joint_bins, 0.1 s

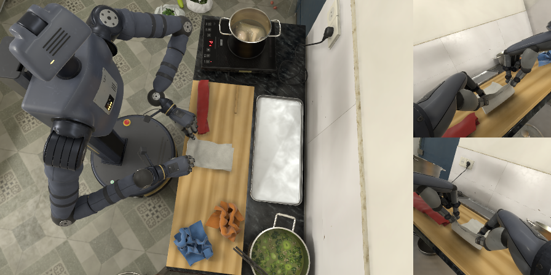R joints -19 34 -17 131 25 -31 16, 405 -115 834, 34 43 -84, 83 28 48, 0, tips 15 37 126, 17 51 126, 6 44 68, -10 42 60, -22 40 54. L joints 54 34 -112 125 -36 -72 113, 401 -19 835, 44 -43 -79, -80 20 -56, 0, tips 15 -39 126, 17 -53 126, 6 -44 67, -10 -41 60, -22 -40 54. Torso joints 681. Base. Camera 507 -388 2007, -4 30 -95, 99 14 1

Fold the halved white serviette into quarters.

139 127 127 128 133 109 134 0 128 128 128 128 128 128 128 128 128 128 128 128 128 128 128 135 127 129 128 141 129 127 0 128 128 128 128 128 128 128 128 128 128 128 128 128 128 128 129 128 128 128
